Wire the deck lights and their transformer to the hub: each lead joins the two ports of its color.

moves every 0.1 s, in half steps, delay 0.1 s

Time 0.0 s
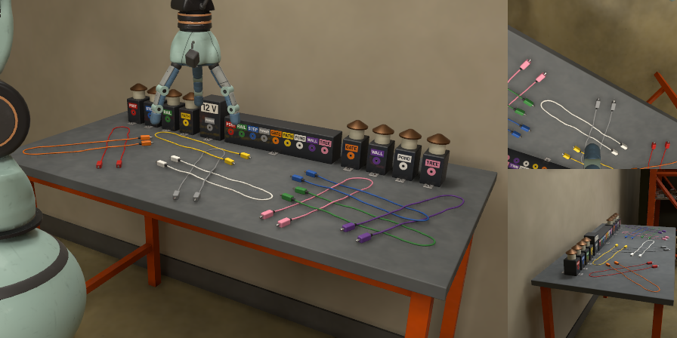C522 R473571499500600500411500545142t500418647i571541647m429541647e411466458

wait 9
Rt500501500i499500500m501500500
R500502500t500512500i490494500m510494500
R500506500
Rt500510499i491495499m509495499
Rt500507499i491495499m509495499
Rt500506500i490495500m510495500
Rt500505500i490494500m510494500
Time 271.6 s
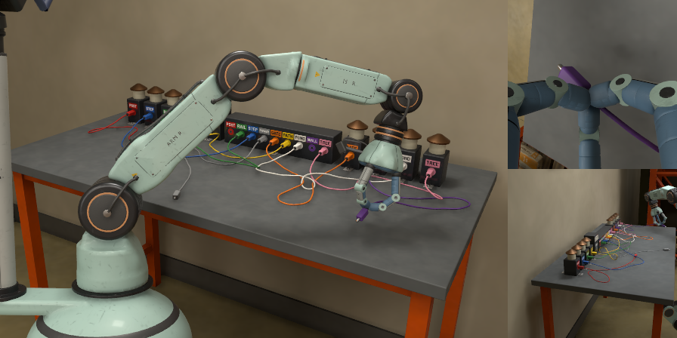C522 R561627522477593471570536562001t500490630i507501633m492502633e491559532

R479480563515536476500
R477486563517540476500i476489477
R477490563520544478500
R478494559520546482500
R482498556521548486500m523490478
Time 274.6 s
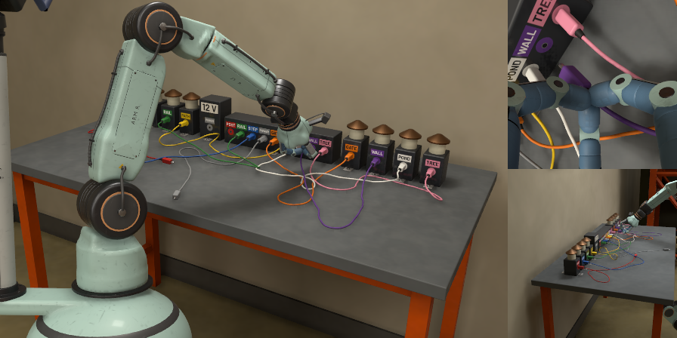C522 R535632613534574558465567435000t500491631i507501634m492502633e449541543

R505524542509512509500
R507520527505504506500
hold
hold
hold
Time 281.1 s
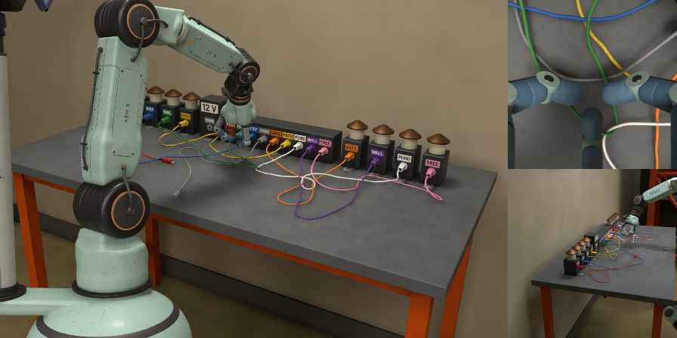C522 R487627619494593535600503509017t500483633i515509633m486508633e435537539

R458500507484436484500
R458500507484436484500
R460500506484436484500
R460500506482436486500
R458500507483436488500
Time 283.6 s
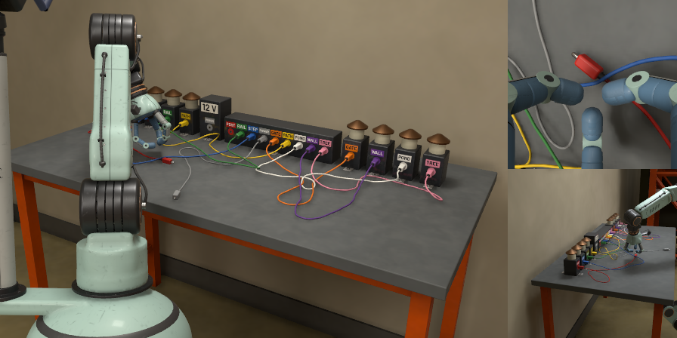C522 R434633624540588476424547546017t500483633i515509633m486508633e423547560

R502500500t500495500i504502500m496503500
R511504491
R520510484
R524516479500498500500m498501500
R526522479
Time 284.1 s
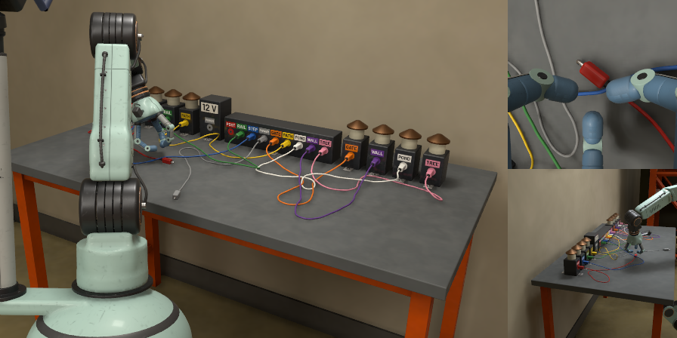C522 R437635621540588476424547545026t500479633i518511633m482511633e424546558

R522524483
R515524490
R508526495
R504528498
R502524498
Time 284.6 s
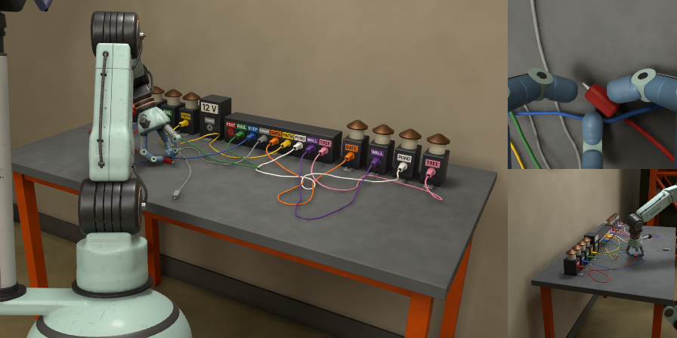C522 R441642619540588476424547545027t500478633i519511633m482511633e425546558

R502516498
hold
R502508500t500506500i496498501m503499502
hold
R502506498498500498500t500505500i496499501m503500502
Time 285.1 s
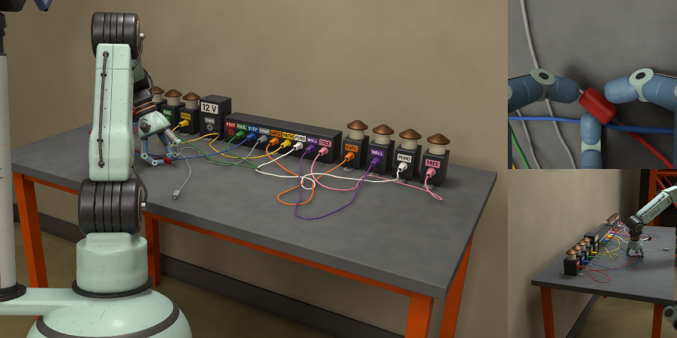C522 R441643619540589477424546545019t500483633i516508632m484508631e425547559

Ri496499500m504500501
Rt500499499i496498500m500502501
Ri496498500
Rt500501499i499500499m501501500
Rt500505498i496499497m505499498
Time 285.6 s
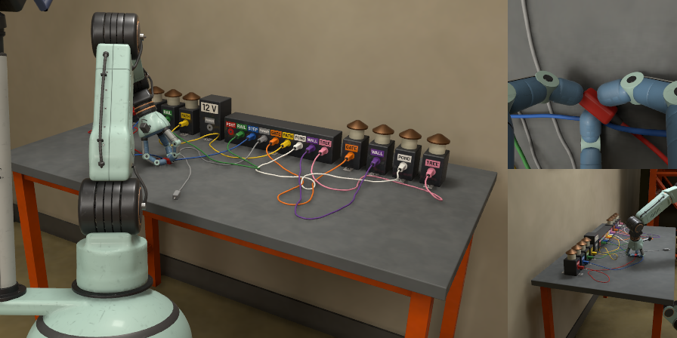C522 R441644619541588477424547545016t500483632i512506632m484507631e425547559

Rt500507497i493497495m509497496
Rt500507497i492496495
R500502500
R500496498498502500500m509496496
R502490496500506500500m510496496
R505482489500512500500t500504498i491497494m510496495
R508476481500516500500t500504498i490497494
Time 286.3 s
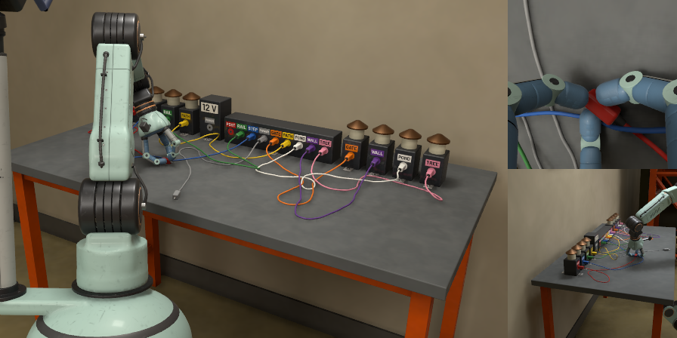C522 R442642618540588475426547547011t500489630i513504632m485506632e425546558

R513478470500522500500m510497494
R516484462500528500500
R519492458498530500500
R518502460498528500500
R516512466500522500500
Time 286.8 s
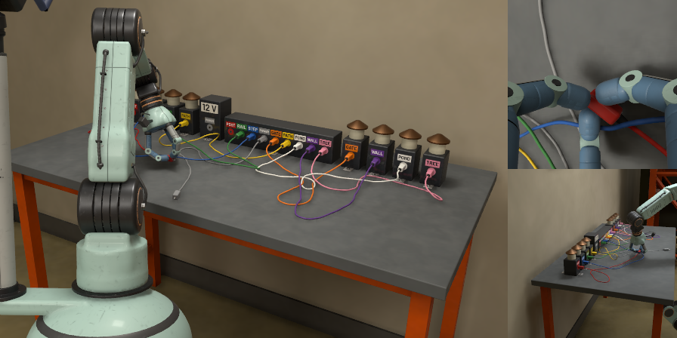C522 R445638608533588466438547563011t500489630i513504632m485506632e428543553

R511518473500514500500
R506520483500508500500t500504498m511497494
R503518492t500503498
R502510498t500500499i493499496m507499496
R500504500t500494501i500503499m501502499
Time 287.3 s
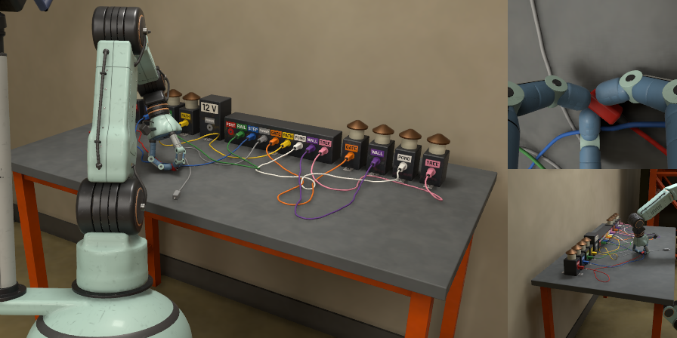C522 R447643603530588463445547569010t500489631i513505632m485506632e428543553

Rt500490502i505506500m496505500
Rt500490503i506506501
Rt500494501i506505501m495505501
Rt500498500i503502500
Ri500501500
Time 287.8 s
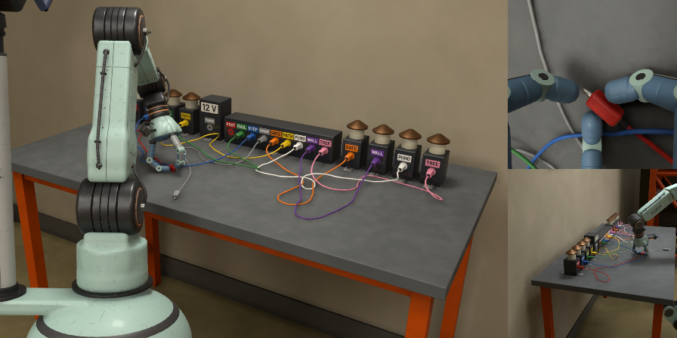C522 R447643603530588463445547569027t500479633i519511633m482511632e428543553

R498498502m498502501
R489482513
R479464527t500503500i497498500m503499501
R474454533t500502499i498498498m503498498
R475456531t500502500i498498500m504497499
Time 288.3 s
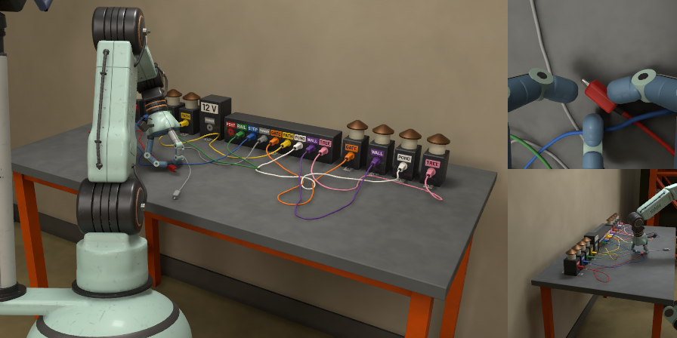C522 R444637607530588463445547569025t500480632i517510632m481512633e427543554

R486474518t500501499i498498499m502498498
R495492507t500501501i500500501m501499501
Rt500501499i498499499m502498499
Rt500499501i500500501m499500501
R502502498t500496501i504502501m496502501
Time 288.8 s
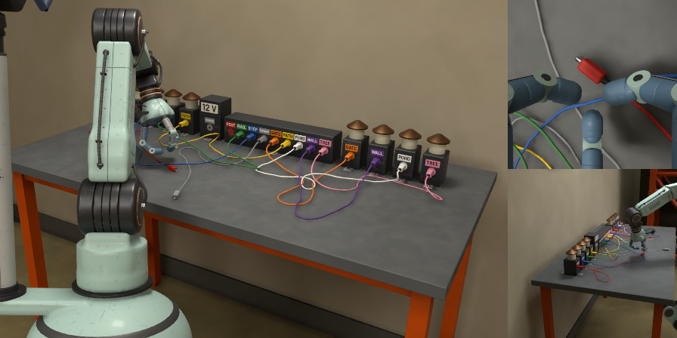C522 R442633610530588463445547569020t500482632i515509632m484509632e427544555

R509506489t500496501
R518510478
R523514471m499501500
R523518469
R519524476
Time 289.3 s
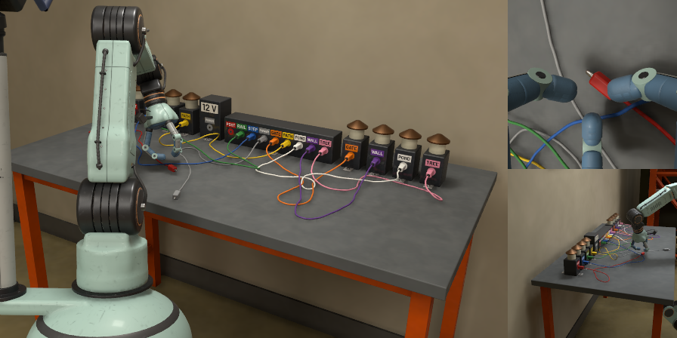C522 R446636605530588463445547569029t500478633i519511633m480511633e428542551

R514526484
R507526491
R504526496
R502522498
R498516502
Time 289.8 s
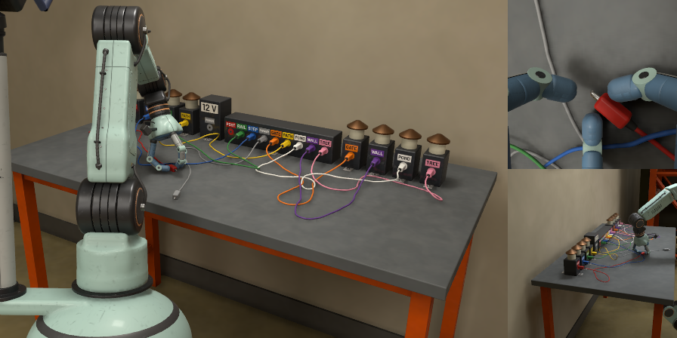C522 R448643602530588463445547569029t500478633i520511633m480511633e428543552

R491508511
R484506520
R479504525i500503501
R477504527t500506500i496500501m504500501
R475504529i496500501
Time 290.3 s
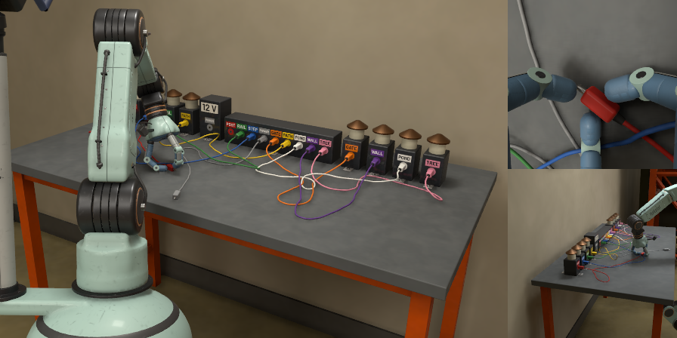C522 R444644607530588463445547569024t500479633i518508631m482509631e428545556

R477504529m504500501
Rt500503498i498500499m502500499
R498506502t500505497i496498497m504498497
Rm503498498
R502504498m502499499
